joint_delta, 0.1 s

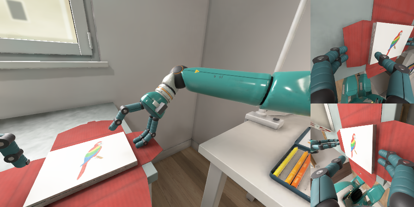R joints 76 28 -48 76 -79 76 -71, 461 80 780, -37 67 -64, 30 -57 -77, 79, tips 0 -49 146, 12 46 146, -12 47 146. L joints 76 110 -90 136 -92 26 -21, 338 297 775, 20 -40 -89, 44 -78 45, 64, tips 0 39 146, 12 -43 147, -12 -43 147. Torso joints 403. Base. Head 0 20. Camera 191 0 972, 94 0 -34, 0 -100 0

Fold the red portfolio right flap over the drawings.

R494494501490504499488509t500500500i500509500m500508500 L508501509506508506504485t500500500i500509499m500509499 B500500500
